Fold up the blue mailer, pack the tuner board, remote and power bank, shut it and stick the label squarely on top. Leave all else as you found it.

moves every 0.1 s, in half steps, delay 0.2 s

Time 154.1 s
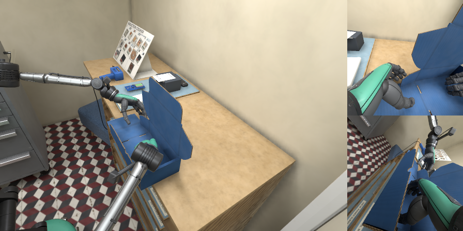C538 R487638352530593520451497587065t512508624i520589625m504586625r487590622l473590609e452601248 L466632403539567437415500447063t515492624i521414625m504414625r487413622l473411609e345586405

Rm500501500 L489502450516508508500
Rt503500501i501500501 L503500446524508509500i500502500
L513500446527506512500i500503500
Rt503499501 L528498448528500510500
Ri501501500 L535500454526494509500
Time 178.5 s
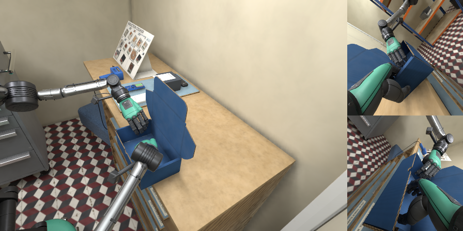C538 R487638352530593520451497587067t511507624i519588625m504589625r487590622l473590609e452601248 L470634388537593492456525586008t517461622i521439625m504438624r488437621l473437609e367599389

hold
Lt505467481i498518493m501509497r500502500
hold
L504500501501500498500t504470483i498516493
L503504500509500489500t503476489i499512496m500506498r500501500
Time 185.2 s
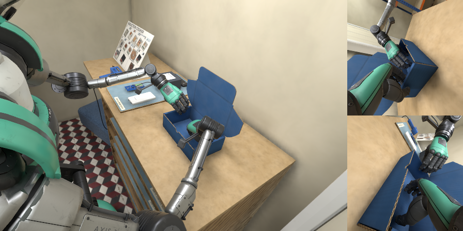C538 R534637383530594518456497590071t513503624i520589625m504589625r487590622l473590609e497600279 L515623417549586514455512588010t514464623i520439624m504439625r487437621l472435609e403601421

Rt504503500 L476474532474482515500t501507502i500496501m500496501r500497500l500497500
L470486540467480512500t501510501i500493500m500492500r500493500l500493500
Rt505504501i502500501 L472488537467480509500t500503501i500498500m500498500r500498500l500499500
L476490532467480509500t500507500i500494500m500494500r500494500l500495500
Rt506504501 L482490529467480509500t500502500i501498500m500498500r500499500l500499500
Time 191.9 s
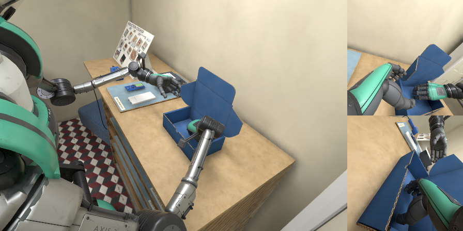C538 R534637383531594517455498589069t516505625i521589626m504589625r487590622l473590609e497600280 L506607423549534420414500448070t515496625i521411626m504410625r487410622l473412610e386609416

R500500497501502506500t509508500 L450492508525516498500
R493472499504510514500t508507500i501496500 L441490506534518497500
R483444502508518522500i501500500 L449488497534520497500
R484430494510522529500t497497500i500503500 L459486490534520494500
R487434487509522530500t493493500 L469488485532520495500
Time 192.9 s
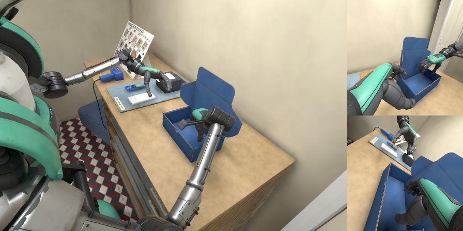C538 R530617378502597522485478596069t515505624i521589626m504589625r487590622l473590609e498600274 L490604419531569435405526482070t515496625i521411626m504410625r487410622l473412610e377604422

R513470459507522529500 L511498468531520494500
R517474457509522530500 L517500467531520494500
R517478457507522532500 L519502467532522493500
R520482454507522532500 L522504467532522493500
R521484455509520530500 L525506466532522493500
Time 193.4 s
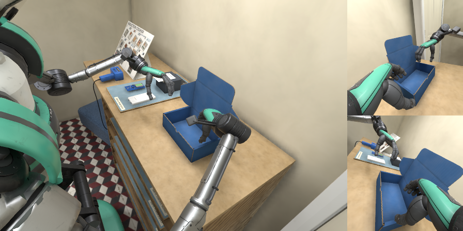C538 R533610368482593531511471595070t515504624i521589626m504589625r487590622l473590609e496601265 L493604412525584451406533508070t515496625i521411626m504410625r487410622l473412610e382602424

R525486453509520530500 L529508467530520491500
R527490455509520530500 L532512467529520493500
R528492456507522529500 L535516467531522494500
R529494459509522530500 L535520470531522494500
R530496460509522530500 L538524472531522494500
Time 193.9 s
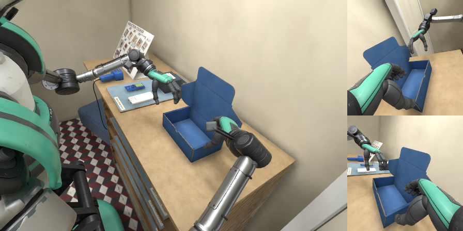C538 R538606357465583543537470588070t515504624i521589626m504589625r487590622l473590609e493602258 L501607404522593471412532535070t515496625i521411626m504410625r487410622l473412610e392601424

R532498461509520530500 L539528475531522494500
R534498468509520530500 L542532477531522494500
R536502472509520530500 L542538480529524493500
R536504478509522530500 L543546486529524493500
R537504484509522530500 L542552493531522494500
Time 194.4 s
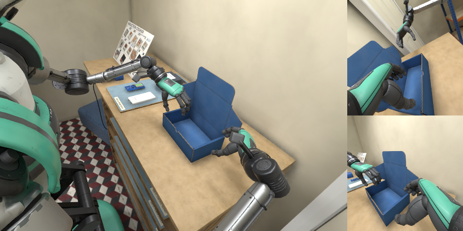C538 R545605349454569555557475578070t515504624i521589626m504589625r487590622l473590609e491603254 L510614399523597491422524558070t515496625i521411626m504410625r487410622l473412610e401600423

R538504492509522530500 L543560499529522496500
R538506501511520530500 L540568505529522496500
R540508515511520530500 L535576514528522497500
R541508529510522529500 L529574518525518498500
R544506547510522529500 L517554514514512499500
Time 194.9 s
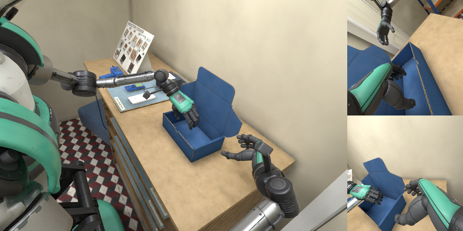C538 R556606348449548571577489562070t515504624i521589626m504589625r487590622l473590609e491604257 L522632399528595513439507579070t515496625i521411626m504410625r487410622l473412610e413599418

R539506560510522526500 L506534505
R510502557507514516500 L499520502
R482502544 L497522503
R480502525 L497528503
L500532503
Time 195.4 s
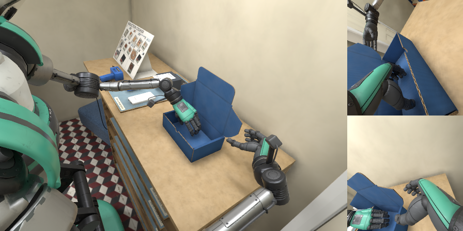C538 R561606360452534581586500551070t515504624i521589626m504589625r487590622l473590609e492605266 L524638401530594517443503582071t514496624i521411625m504410625r487410622l473412610e415599416

R503502503 L499534504t502499500
hold
Lt503497501
hold
Lt504497501i502498500
hold
R506504505 Lt505496501
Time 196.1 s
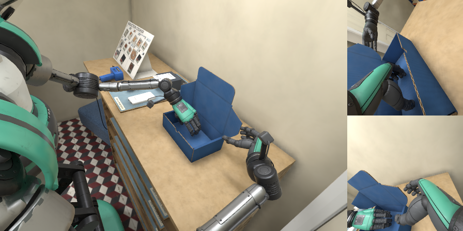C538 R559606361453534581586500551070t515504624i521589626m504589625r487590622l473590609e491606266 L524639401530594518443503582071t513497624i520411625m504410625r487410622l473412609e415599416

R511506506 Li502498500
hold
Li503498500
R505504504 Lt505496501
L499534504t505496500i503498501
Lt505496500
R491504498 Lt505496500
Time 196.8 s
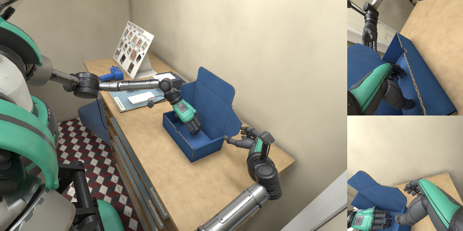C538 R560606362453534581586499551070t515504624i521589626m504589625r487590622l473590609e492606267 L524638401530594518443502582071t514496625i521411625m504410625r487410622l473412609e416599416

R470506489
R456508482 Lt505496501
R453506482
R452506489 Lt506495501i502498500
R452504502500500503500
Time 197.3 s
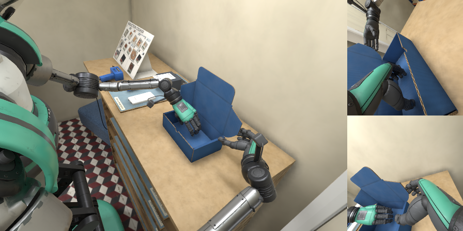C538 R553607359453535581586499550070t515504624i521590626m504589625r487590622l473590609e486609260 L524638401531594518443503582071t514496624i521411626m504410625r487410622l473412609e415599416

R450502516e478508477
R453500529
R461500541500498500500i500497499
R471498551i500496499 Lt506494501
R486496558i501496500
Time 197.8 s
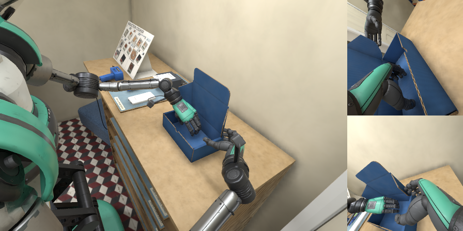C538 R542607359454534582587500549071t515504624i521592625m504590625r487590622l473590609e481611255 L524638401530594518443503582071t515497624i521411626m504410625r487410622l473412609e415599416

R495498560 Li501498500
R500500547i501498501
Li501498500
R502506491i501501500
R498510465i501502500
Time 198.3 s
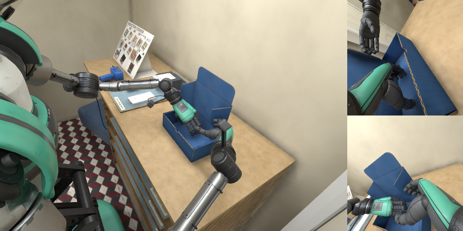C538 R537606371453534581587500550069t515504624i521587625m504590625r487590622l473590609e482612261 L524638401530594518443503582071t514496624i521411625m504410625r487410622l473412609e416599416

R508510452 Lt507494500
R525506451i500503500
R544504459
R552504468i499502500
R544502482i499500500
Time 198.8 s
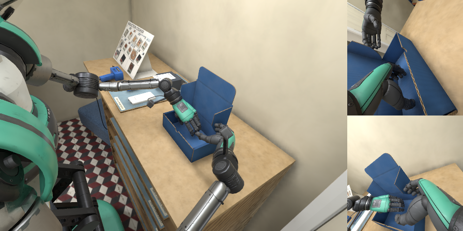C538 R539606362453534581587500550070t515504624i522589625m504589625r487590622l473590609e481611255 L524638401530594518443503582071t515496624i521410625m504410625r487410622l473411609e416599416

Lt507494501
hold
hold
Li502499500
hold
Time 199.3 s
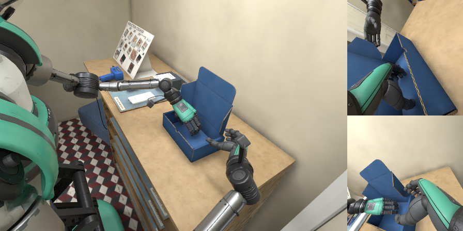C538 R545606358453534581587500550070t515504624i521589625m504589625r487590622l473590609e482610256 L524638401530594518443503582071t515496624i521410625m504410625r487410622l473411609e416599416

R506506502
L499534502
R503506503 Lt508494501
Li501500500
hold
Rt500502500i500499500m500499500r500499500l500499500
R516492508491500495500t500505500i500498500r500498500 Lt508493501i501499501
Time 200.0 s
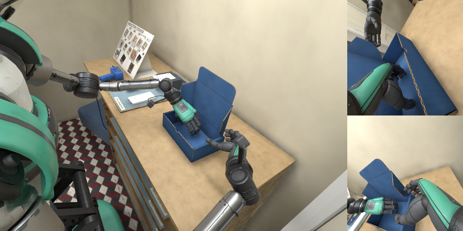C538 R545607358453534581587500550070t515504624i521589625m504589625r487590622l473590609e482610256 L524638401530594518443502582071t515496624i521410625m504410625r487410622l473411609e416599416

R531476513476500488500t500501500i500499500r500499500
R541458516468500482500t500502500i500499500r500496500l499500499
R541448516467500481500t500514500i500493500m500496500r500494500l499499499 Lt507495500
R537438518467500481500t500504500i500497500m500497500r500497500l499502499 Lt502494500i500502500m500502500
R532430518467500481500t500502500i500495500m500495500r500496500l499503498 Lt501488500i500506500m500503500
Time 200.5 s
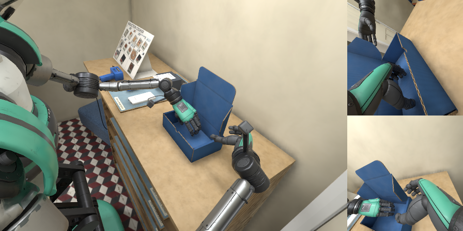C538 R550601360457551575586500550065t515508624i521588625m504588625r487586622l474584610e493602258 L524638401530594518443503582070t515496625i521411626m504410625r487410622l473411609e416599416

R526422522467500481500t500499500i500496500m500495500r500496500l499503498 Lt501484500i500508500m500504500
R521418525467502481500t500502500i500495500m500495500r500496500l499502498 Lt502487500i501506500m500502500
R513416531467502481500t500503500i500496500m500495500r500496500l499497498 Lt503492500i501504500m500499500
R506422534467500481500t500504500m500499500r500495500l499494498 Lt503496501i501503501
R501432540466500482500t501516498i500492499m500496499 Lt503497501i501502501
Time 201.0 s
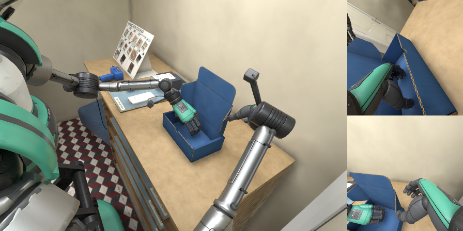C538 R557582364468576556587499550051t515514624i521579625m504581625r487580622l473583610e507586267 L524639401530594518443503582066t512493624i520411625m504414625r487410622l473411609e415599416

R496442546467500481500t500502500i500497500m500497500l500499500 Lt503498501i501501501m500499500
R491456552467500481500t500501500i500496500m500496500r500497500l500497500 Lt504499500i501500500m500499500
R488470555467500481500t499498501i500498501m500496501r500496500l500496500
R487484559467500481500t500502500i500496500m500496500r500495500l500495500 Lt504500500m500499500
R488494562467500481500t500504500i500496500m500495500r500496500l500496500
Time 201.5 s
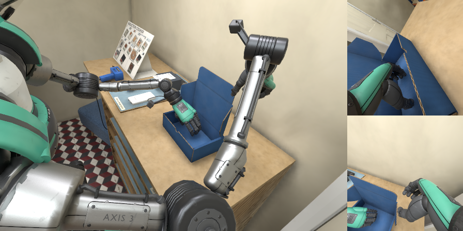C538 R555567373483594531587499550038t515521624i521573625m504576625r487574622l473576609e513569284 L524639400531594517443503582067t512494624i520412625m504412625r487410622l473410609e415599416

R486506564467500481500t500504500i500496500m500495500r500496500l500496500
R485514565467500481500t500504500i500496500m500495500r500497500l500496500
R491526549477500487500t500504500i500496500m500495500r500496500l500496500
R498536524489500494500t500506499i500496499m500498500r500495500l500495500
R506546505t500499500i500499500r500499500l500499500
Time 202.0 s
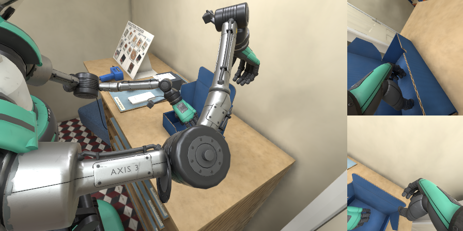C538 R551566387500600502587499550026t515526624i521567625m504568625r487568622l473570609e510559302 L524639400531594517443503582068t512494624i520412625m504411625r487410622l473410609e415599416

R507546501t500503500i500497500m500495500r500497500l500497500
R506546502i500496500r500496500l500496500
R505546504t500504500m500495500 Li501499501
R505534504t500504499m500499499
Rt501514496i500493498m500496499
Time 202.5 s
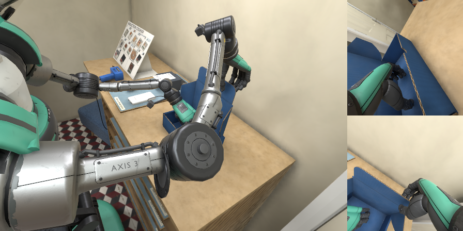C538 R551576388501600501587499550016t516531624i521561625m504562625r487562622l473564609e510565300 L524639400531594517443504582068t511494624i520412625m504411625r487410622l473410609e415599416

Rt499501500i501500500m500499500 Lt503500501
Rt500504499i500498499m500498500r500495500l499496500
Rt501512496i500493498m500496499l500494500
Rt503527487i499485494m500492496r500496500
Rt499492503i500505502m500499501r500497500l500498500
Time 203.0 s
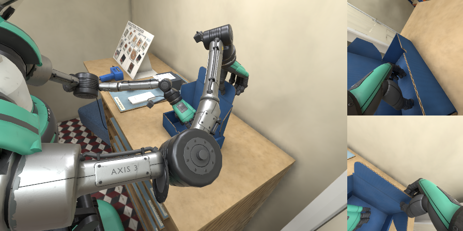C538 R551579388501600501587499550004t516539622i521558624m504559625r487558622l472560609e510566300 L524639400531594517443504582067t511494624i519412626m504411625r487410622l473410609e415599416

Rt500500501i499500500m500500501r501498499l500499500
Rt502515494i499492497m500496499r501496498
Rt505532482i499483492m500492495r501494498
Rt505531481i500484492m501492495
Rt505531482i500482492m501490495r501494498l500498500
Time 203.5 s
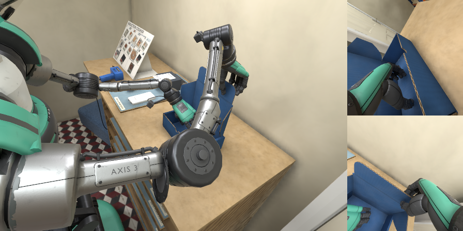C538 R551579388501600501587499550000t516542622i520555624m504556624r488555621l473557609e510566300 L524639400531594517443504582067t511494624i519412626m504411625r487410622l473410609e415599416

Rm501490496r501493497
Rt504530482
R503504505500500500500t503531482
R500506503505500491500m500492496l501499500e505506481
R497506500512500479500
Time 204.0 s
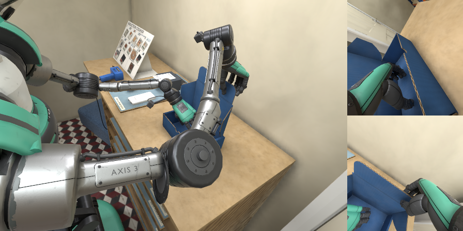C538 R551579388501600501586499550000t517542622i525554624m505554624r488554622l473555609e510566300 L524639400531594517443504582068t511495624i519413626m504411625r487410622l473410609e415599416

R491508498517500470500
R490508497519500467500
R491510498519500467500
R493512499520500470500i495483491l501497499
R493514499520502470500
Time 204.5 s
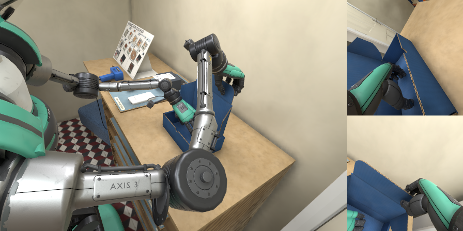C538 R549579387523596513583473549000t517542622i525554624m504554624r488554622l473556610e511573289 L524639400531594517443504582068t511494624i519413626m504411625r487410622l473410609e415599416

R494516498519502467500
R495518496519502467500i503484493l503495498e495528462
R495520496519502467500e494526464
R497522497519502467500
R497524500519502467500t504529483i498482491l502494498
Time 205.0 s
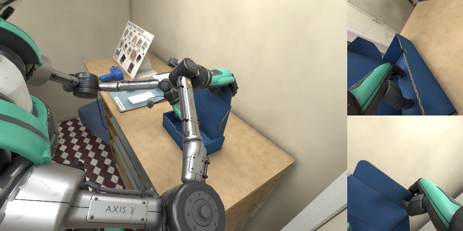C538 R547579386549582529570443542000t515543622i520555624m504555625r488555622l473559610e510580278 L524639400531594517443504582067t511494624i519412626m504411625r487410622l473410609e415600416

R497526500520502470500
R500528500520504470500
R503530500521504468500
R504532501521504468500e484530492
R504532501521502468500e484526494
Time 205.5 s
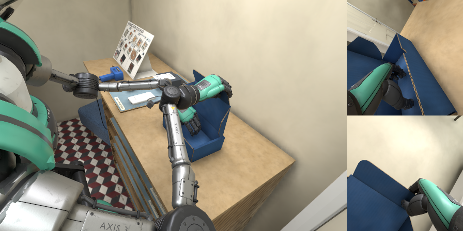C538 R545581385570558541550419530000t515544621i517555624m504555625r488556622l472560610e506587273 L524639400531593517443504582067t511494624i519412626m504411625r487410622l473410609e415600416

R504534501521502468500e484526500
R507534501521502468500t505528485i503482492r501491496
R509534502520504470500
R510534503520504470500
R510534503520502470500t505527486i503482492
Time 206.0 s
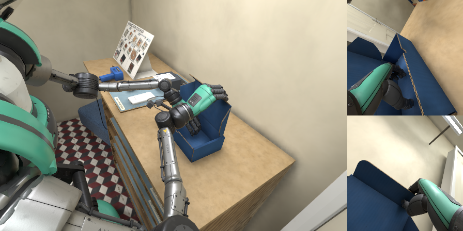C538 R544583384583526549522403514000t515544621i517556624m504556625r487556622l472560610e503593272 L524639400531593517443504582067t511494624i519412626m504411625r487410622l473410609e415600416

R509532502519500474500t504520491i503486495m500493497r501493497l503495498
R509528502515500479500t503513495i502490496m500495498r501495498l502497499
R507522504511502483500t501506497i500495498m500498499r500498499l500499500
R509518505509502489500t499501500i499500500m500499500r500499500l499501500
R507518504507502495500t499500500i499500500m501500500r500501500l500501500
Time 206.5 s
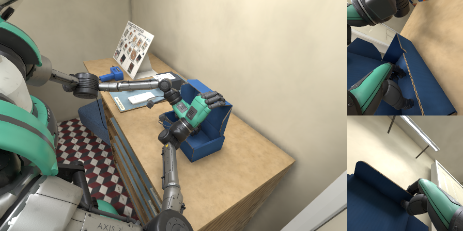C538 R543586384586498551497400500000t516543622i520556625m504556625r488556622l473558609e501596277 L524639400531593517443504582067t511494624i519412626m504411625r487410622l473410609e415600416

R507518501r500499500
R504518501497500503500t500500499i499499499m500500499r500500499l501500500
R504518501495500509500m500499499r500499499
R503520500493500512500t500492500i499505499m500504499r501504498l500504500
R503522500491502514500t500492502i501504500m500502499l500505499
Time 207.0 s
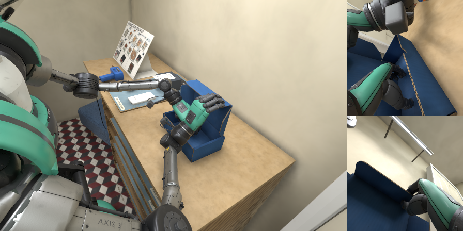C538 R543588384586493551494400497002t515543622i518559625m504560626r487560623l472561610e500597277 L524639400531594517443504582067t511494624i519412626m504411625r487410622l473410609e415600416

R503522500491502514500t500489502i501507499m500505498r501507498l499508499
R503520500492500516500i503505500r500504499l501506499e502498488
R501522498492500516500t500490501i502509499m500506498r500507499l501508500
R501522498489502517500t500494501i502505500m500502499r500503499l501502500
R500526497488502518500t500491500i502508499m500505499r500507499l500505500
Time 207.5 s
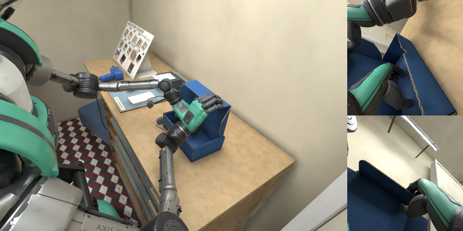C538 R541591383586506551505400503025t515531624i520571625m504570625r488570621l473570609e500597274 L524639400531594517443504582067t511494624i519412626m504411625r487410622l473410609e415600416

R500526497488500521500t500494500i502505500m500501499r500503499
R500530500487500525500t500491500i502508500m500504499r501506499l500506500
R501532498487500525500t500494500i501504500r501503500l500505500
R504540501483500527500t500494500i500504500m501500500r500503500l500507500
R509546502479500532500i499500500m501496500r500500501l500503500
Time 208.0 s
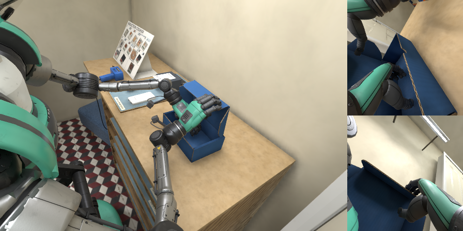C538 R539595382584524549521403512051t515519624i523585625m504584624r488583620l473579609e499598270 L524639400531593517443504582067t511494624i519412626m504411625r487410622l473410609e415600416

R510534503488500518500i499497500m500491500r500498501
R507510504502500494500i499494501m500485500r500496501l500499500e500500503
R512490505515502476500i499494501m500485500r500496500e501500511
R515486507518502471500m500487499e500502518
R507488504516500474500i500496500m500489499
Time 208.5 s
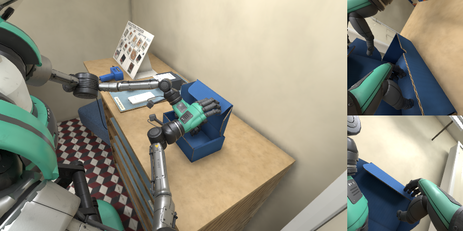C538 R539598381582533548528405517055t514514624i522585625m504585625r488583622l473582609e499598270 L524639400531594517443504582067t511494624i519412626m504411625r487410622l473410609e415600416

R494486495511500480500i500497500r499499500
R477486484506500489500
R461488475m500497499
R452494471m500499500
R447500470m500501500
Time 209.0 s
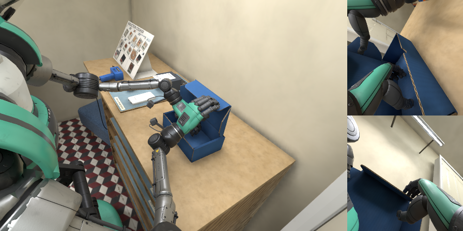C538 R535593379586513550511401506048t514514624i521580625m504574625r487580621l473582609e499598269 L524639400531594517443504582067t511494624i519412626m504411625r487410622l473410609e415600416

R464504478m500502500
R486504491m500503500e499498494
Rm500504500
hold
R505504504500500500500
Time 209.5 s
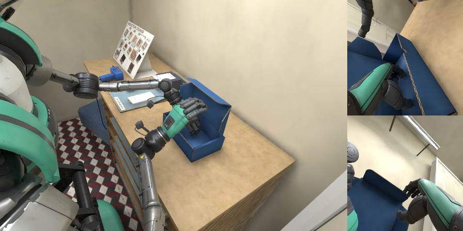C538 R525592373586513550511401506049t515514624i521580625m504576625r487580621l473582609e497599264 L524639400531594517443504582067t511494624i519412626m504411625r487410622l473410609e415600416

R508504499499500502500t500499500i500501500m500502500r500501500l500501500 L499530507
R521506484488496511500 L499516507
R532510467478490521500t500498500i500502500m500502500r500502500l500502500 L497496503t504501500i502499500
R537510455473486524500 L492458491499498507500m500499500
R534508453471486526500t501498500i500502500m500502500r500502500l500502500 L481418482498498509500t502504500i501498500m500498500r500498500l499497499
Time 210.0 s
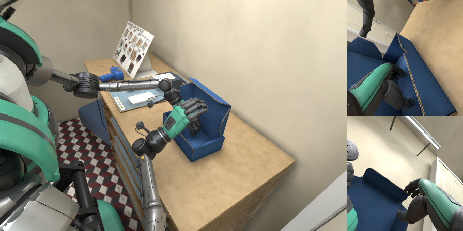C538 R527593372585516550513401509051t514514624i521580625m504580625r487581621l473583609e498598262 L524639401530594517443503582067t511493624i519411626m504411625r487410622l473410609e415599416

R531506453471488526500 L462396487497500510500m500497500l499496499
R530508454473488524500t500497500i500502500m500503500r500502500l500501500 L441406503497502513500t500504500i500497500m500497500r500497500l500496499
R534510455474488525500t500498500 L426426527494502513500
R536512457473486527500t500497500i500502500m500502501r500502500l500502500 L419446545493500512500t500503500i500498500m500498500r500498500l500498499
R536512457471486526500 L413466558491500514500
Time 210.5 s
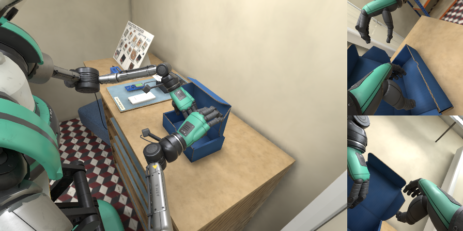C538 R536596361572546551532412535057t515511624i521583625m504583625r487583621l473586609e500584243 L517621399523596516443500582074t515497625i521409626m504408625r487408622l472407608e414595421

R534510455471488526500t500498500i500502500m500502500r500502500l500500501 L413482568493500512500i500498500m500498500r500498500
R534510455473488527500l500501500 L415496578493502512500
R534510455473488527500t500498500i500502500m500502500r500503500l500502500 L419508583493502512500t500501500i500498500m500498500r500498500l499496499
R536512457474488525500i500502500 L426516587492500509500m500499500
R536512457473488524500t500497500i500503500m500502500r501502500l500502500 L430522588492500509500t500502500m500499500
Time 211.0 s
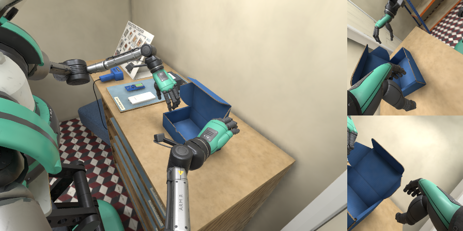C538 R545600348551575542545435561063t515508624i521586625m504586625r487586621l473588609e497566228 L493613416513599509444500583080t515501625i521406626m504406625r487405622l473407608e396590431

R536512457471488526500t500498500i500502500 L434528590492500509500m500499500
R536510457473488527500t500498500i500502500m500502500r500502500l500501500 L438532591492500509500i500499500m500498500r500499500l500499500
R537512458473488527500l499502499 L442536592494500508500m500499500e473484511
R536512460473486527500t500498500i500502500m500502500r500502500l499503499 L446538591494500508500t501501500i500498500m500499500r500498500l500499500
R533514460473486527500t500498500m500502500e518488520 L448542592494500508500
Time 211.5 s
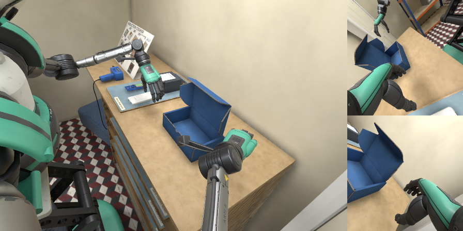C538 R553604336528592526549463579069t515505624i521589625m504589625r488589621l473590609e497558227 L476619439506600502444501583084t514503625i521404626m504404625r487404622l472403606e385587434

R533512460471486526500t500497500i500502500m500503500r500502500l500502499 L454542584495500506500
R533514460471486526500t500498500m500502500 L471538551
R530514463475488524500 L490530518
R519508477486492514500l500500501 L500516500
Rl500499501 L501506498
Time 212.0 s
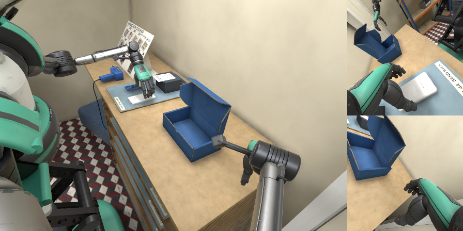C538 R561608325504600504544494590074t515502624i521591625m504592625r488592621l472593607e502557233 L465629457502600498444503583086t515504624i521402626m504403625r487402622l472402606e385586435

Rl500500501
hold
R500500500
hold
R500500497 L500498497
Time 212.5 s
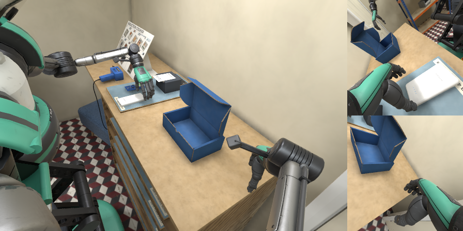C538 R563608323500600500542500591075t515502624i521591625m504592625r487592621l473592608e503557234 L465631457501600498444502583086t515504624i521402626m504403625r487402622l472402606e385586434

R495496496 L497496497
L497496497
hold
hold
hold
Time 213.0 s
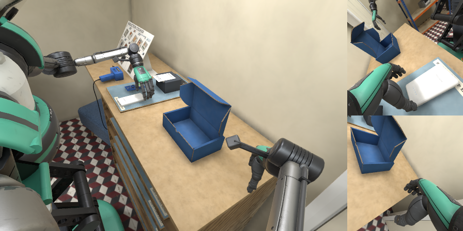C538 R562608323500600500542500591075t515502624i521591625m504592625r487592621l473592608e502557234 L465630456501600499444502583086t515504624i521402626m504403625r487402622l472402606e385586434

L473500496499502502500
L445500488
L430498478
L435498475
L458500481500500500500
hold
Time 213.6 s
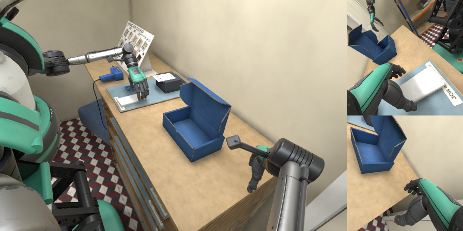C538 R562608323500600500542500591075t515502624i521591625m504592625r487592621l473592608e502557234 L455630454501600498444502583086t515504624i521402626m504403625r487402622l472402606e371584434

hold
hold
L503510500500504500500
L504520498
L504528498500504500500
